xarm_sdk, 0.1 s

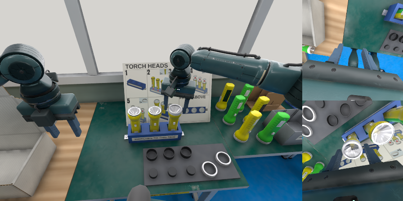R 510 -128 171, 0 0 -100, 31 95 0, 61. L 379 217 221, 0 0 -100, -1 -100 0, 52. Base. Head -4 40. Camera 114 -6 548, 76 -5 -64, -7 -100 0
right.set_servo_cartesian([509.8, -127.5, 171.0, -179.8, 0.0, 161.6])
right.set_gripper_position(474)
left.set_servo_cartesian([379.4, 216.5, 220.9, 179.8, 0.1, -0.4])
left.set_gripper_position(401)
base.move(0.0, 0.0, 0.0)
head.move(-4.0, 40.0)

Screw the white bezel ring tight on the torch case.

right.set_servo_cartesian([509.8, -127.6, 171.1, -179.8, 0.1, 188.5])
left.set_servo_cartesian([379.2, 216.4, 220.8, 179.8, 0.1, -0.4])
base.move(0.0, -0.1, 0.0)
head.move(-3.9, 40.1)
